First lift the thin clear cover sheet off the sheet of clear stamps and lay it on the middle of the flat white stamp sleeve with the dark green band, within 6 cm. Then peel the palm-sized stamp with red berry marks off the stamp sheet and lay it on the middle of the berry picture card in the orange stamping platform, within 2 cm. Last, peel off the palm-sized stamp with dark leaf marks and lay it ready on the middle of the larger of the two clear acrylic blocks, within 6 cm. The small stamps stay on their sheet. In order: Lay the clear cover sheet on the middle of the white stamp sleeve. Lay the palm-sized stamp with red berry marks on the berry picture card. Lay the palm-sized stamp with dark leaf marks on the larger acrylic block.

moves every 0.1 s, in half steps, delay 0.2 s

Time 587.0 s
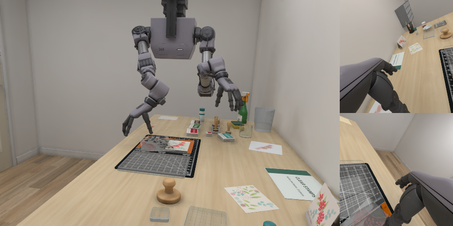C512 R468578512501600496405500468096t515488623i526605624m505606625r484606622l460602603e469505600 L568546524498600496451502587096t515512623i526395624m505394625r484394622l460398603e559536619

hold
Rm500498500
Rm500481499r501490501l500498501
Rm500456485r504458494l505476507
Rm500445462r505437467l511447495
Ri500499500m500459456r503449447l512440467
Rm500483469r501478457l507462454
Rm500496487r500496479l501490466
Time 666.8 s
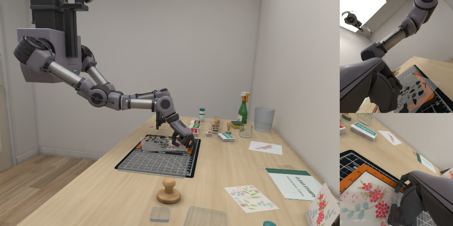C512 R519596514491600503595509471018t517524608i523569610m505545562r488543556l472540550e420539527 L490581549492579439511562578000t521457581i520455624m505456575r489460566l473462560e421554610

R500474500t500494501i501506500m500498506r500499505l500499504
R497466499500498500500t499494501i500506500m500499508r500499505l500499504
R493464499500494500500t499496500m500499507r500499505l500499504
R483470501499486498500m500500506r500499505l500499505
R472478501499478498500m500500504r500499504
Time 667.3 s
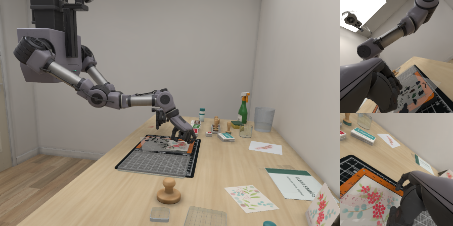C512 R519589514492600502596509472027t516518609i523575610m505543569r488542560l473539554e419539528 L490581549492579439511562578000t521457581i520455624m505456575r489460566l473462560e421554610

R463488501500470496500t500499500r500499503l500499504
R461494500500466496500
R456498499500464496500m500500501
R456498499500464496500
R458498499501466497500
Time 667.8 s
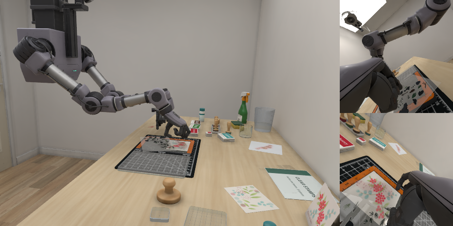C512 R511585514495600500600505495029t516516609i524576610m505543574r489540566l473538559e412548528 L490581549492579439511562578000t521457581i520455624m505456575r489460566l473462560e421554610

R462498499501470497500
R471498499501474497500
R476500500499480498500
R487500499500488500500
hold
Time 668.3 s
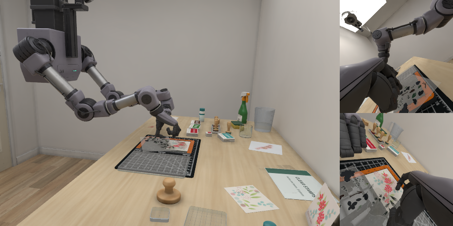C512 R502584514499600499597502522029t516516609i524576610m505543574r489540566l473538559e405556526 L490581549492579439511562578000t521457581i520455624m505456575r489460566l473462560e421554610

hold
hold
hold
R502500499
hold
hold
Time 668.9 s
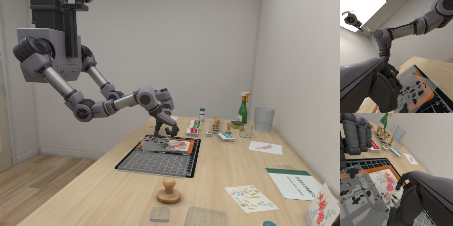C512 R500584514498600499597502525029t516516609i524576610m505543574r489540566l473538559e404557526 L490581549492579439511562578000t521457581i520455624m505456575r489460566l473462560e421554610

hold
R516502513500496500500
R533506525499492498500
R551510537501486497500
R558514542501484497500 L501500502
R560516543501482497500
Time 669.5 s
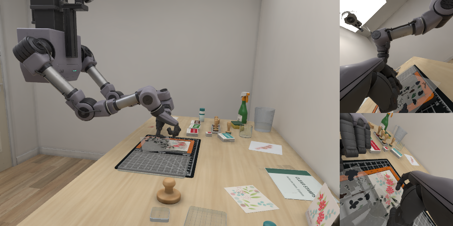C512 R504585516498600499596502528029t516516609i524576610m505543574r489540566l473538559e406554526 L489581549492579439511562578000t521457581i520455624m505456575r489460566l473462560e421554610

R555518541501484497500
R542522532499488498500
R529526522499492498500
R516526511
R506524504
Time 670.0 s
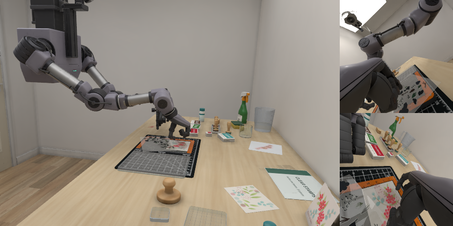C512 R518590526500600500591501541029t516516609i524576610m505543574r489540566l473538559e417542526 L490581549492579439511562578000t521457581i520455624m505456575r489460566l473462560e421554610

R500520500
R500516500
R500512500
R500508500
hold
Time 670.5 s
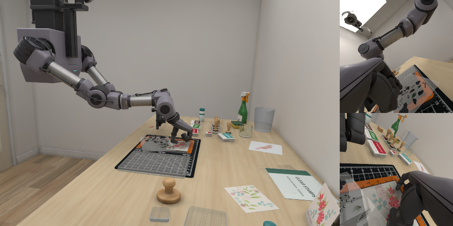C512 R520595528500600500591500542029t516516609i524576610m505543574r489540566l473538559e419540526 L490581549492579439511562578000t521457581i520455624m505456575r489460566l473462560e421554610

R500502500
hold
hold
Rt500504500i500498500
Rt500507500i500495500
hold
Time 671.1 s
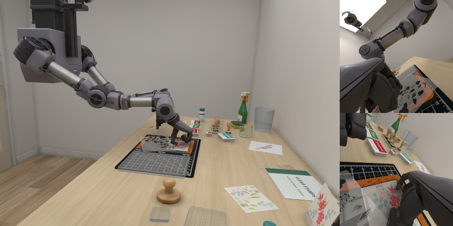C512 R520596528500600500591500542029t516516609i524576610m505543574r489540566l473538559e420539526 L490581549492579439511562578000t521457581i520455624m505456575r489460566l473462560e421554610

Rt500502500i500499500
Rt500502499i500497498m500500499l500500499
Rt501505498i500494497m500500497r500500497l500500497
Rt501507498i500492497
Rt501508498m500500497r500500497
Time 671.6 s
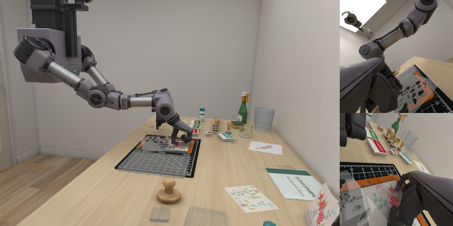C512 R520596528500600500591500542024t515519609i523574609m505543574r489540566l473538559e420539526 L490581549492579439511562578000t521457581i520455624m505456575r489460566l473462560e421554610

Rm500500497r500500497l500500498
Rm500500497l500500498
Rm500500497r500500497l500500498
Rm500500497r500501497l500500498
hold
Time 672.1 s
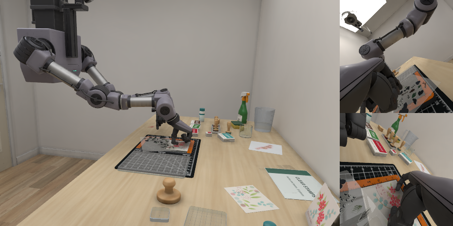C512 R520596528500600500591500542024t515520609i523573609m505543569r489540561l473538555e420539526 L490581549492579439511562578000t521457581i520455624m505456575r489460566l473462560e421554610

Rt502508498m500500497r500501498l500501498
R500498500
R500496500m500501497r500501498l500501498
R500494500
R498494496
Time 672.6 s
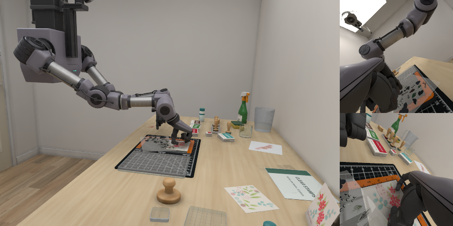C512 R520596528500600500591500542024t515520609i523573609m505544565r488541557l473538552e419539526 L490581549492579439511562578000t521457581i520455624m505456575r489460566l473462560e421554610

R497496493m500501499r500501500l500501499
R494498487
R494500485
R494502487
R495504489
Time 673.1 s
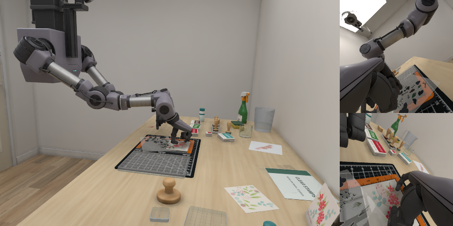C512 R519595526500600500591500542025t515520609i523573609m505545562r488543556l472540551e419541525 L490581549492579439511562578000t521457581i520455624m505456575r489460566l473462560e421554610

R497504493
R498504495
hold
hold
hold
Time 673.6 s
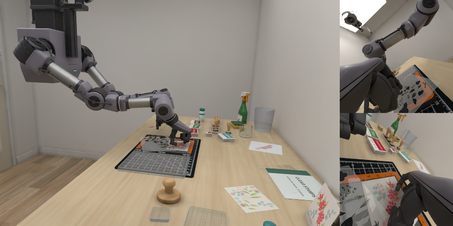C512 R518596524500600500591500542025t515520609i523573609m505545562r488543556l472540551e418542524 L490581549492579439511562578000t521457581i520455624m505456575r489460566l473462560e421554610

Rt501504499i500496499
Rt499500500i500499500
Rt500499500i500501500
hold
Rt500497500i500504500m500499503r500499502l500499502
Rt500496500m500499506r500498506l500499504
Rt501497500r500497507l500498506
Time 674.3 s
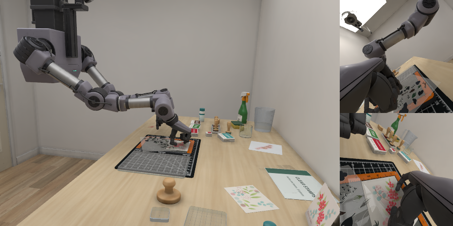C512 R518596524500600500591500542026t515519609i523574609m505545562r488543556l472540551e418542524 L490581549492579439511562578000t521457581i520455624m505456575r489460566l473462560e421554610

Ri500501500m500500506r500498506l500498505
Rm500500506r500499504l500499504
Rm500499505l500500503
R500498500
R500496500r500500501
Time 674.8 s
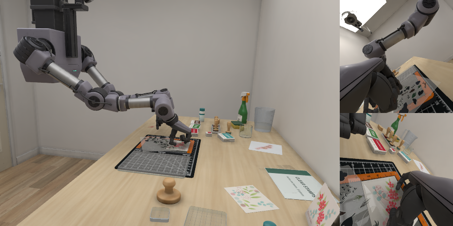C512 R518596524500600500591500542030t515516609i524577609m505544571r489540564l473537557e418542524 L490581549492579439511562578000t521457581i520455624m505456575r489460566l473462560e421554610

R500490500
R500482500
R497472499
R495464498
R483464490501504502500
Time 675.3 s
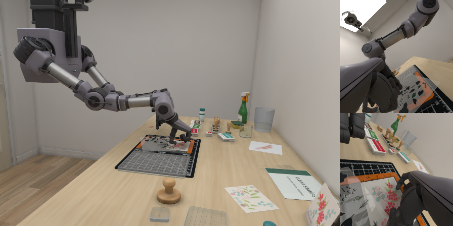C512 R518594524500600500591500542030t516516609i524577609m505543574r489540566l473537559e418542524 L490581549492579439511562578000t521457581i520455624m505456575r489460566l473462560e421554610

R465468480501510502500
R450476470501516502500
R439486465499520503500
R439492465499520503500
R450498471499516503500
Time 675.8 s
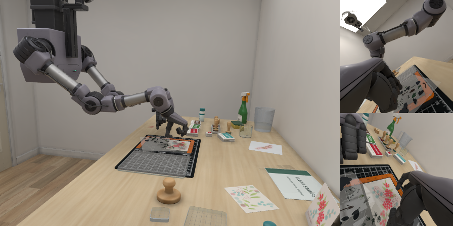C512 R512585520500600500593500537030t516516609i524577609m505543574r489540566l473537559e412549525 L490581549492579439511562578000t521457581i520455624m505456575r489460566l473462560e421554610

R467498479501510502500
R484498489
hold
R501500502498500501500
hold
